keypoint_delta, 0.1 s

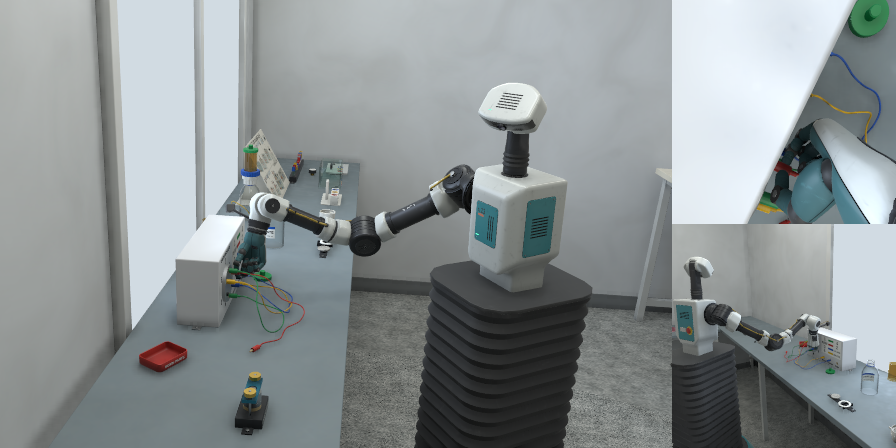R -247 781 1817, -31 50 -81, 9 86 49, 1, tips 19 35 106, 19 57 108, 7 45 62, -10 43 56, -22 42 50. Base. Camera 896, 2 32 95, 100 -5 0

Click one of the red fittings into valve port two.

R501500499500494498501505504t500495500i499505499m500499501r500500500l500500500 B500500500
